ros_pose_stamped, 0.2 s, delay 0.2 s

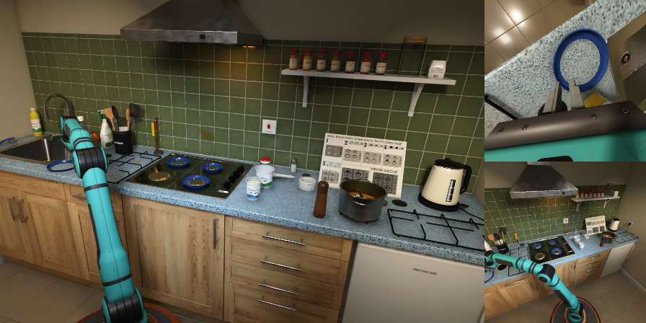R 342 865 80, 0 35 -94, -1 94 35, 16. Base. Camera -440 -897 720, 77 53 -36, 58 -81 3
pose: {position: {x: 0.3424, y: 0.8647, z: 0.0801}, orientation: {x: 0.003, y: -0.984, z: -0.177, w: 0.000}}
gripper: {position: 0.0161}
base: {forward: 0.0000, left: 0.0000, turn_left: 0.000}

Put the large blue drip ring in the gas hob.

pose: {position: {x: 0.3381, y: 0.8596, z: 0.0287}, orientation: {x: -0.001, y: -0.984, z: -0.176, w: 0.000}}
